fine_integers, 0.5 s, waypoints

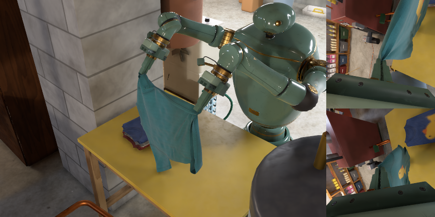R 668 -199 433, 60 -10 -80, -80 0 -60, 3. L 689 126 430, 63 -11 -77, -77 0 -63, 4. Base. Camera 1382 776 1098, -52 -63 -58, -75 66 -3
66795,-19907,43306,-18494,19181,-7251,290,68946,12552,43035,-18212,18985,-7678,365,0,0,0

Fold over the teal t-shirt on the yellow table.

62045,-19809,41610,-19248,19910,-6083,0,66093,12524,41494,-18016,19325,-7438,0,0,-1,0
